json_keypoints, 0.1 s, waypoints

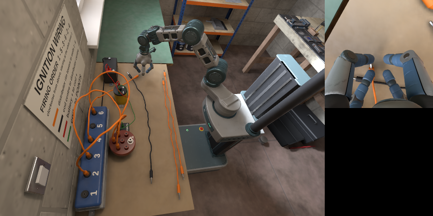R 531 -378 876, 0 0 -100, 10 99 0, 34, tips 0 -27 157, 27 0 157, 0 26 157, -26 0 158. Base. Camera 638 479 1715, -20 -53 -83, -98 15 14
{"arm": {"points": [530.5, -378.0, 995.5, 527.9, -404.9, 875.5, 533.4, -351.3, 875.5], "thumb": [0.0, -26.7, 157.4], "index": [26.8, 0.0, 157.5], "middle": [0.0, 26.2, 157.3], "ring": [-26.3, 0.0, 157.7]}, "base": [0.0, 0.0, 0.000]}

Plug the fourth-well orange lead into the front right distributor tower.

{"arm": {"points": [571.1, -370.4, 979.3, 568.5, -397.2, 859.2, 574.4, -342.8, 859.3], "thumb": [0.0, -26.9, 157.3], "index": [26.5, 0.0, 157.4], "middle": [0.0, 26.1, 157.3], "ring": [-26.2, 0.0, 157.7]}}
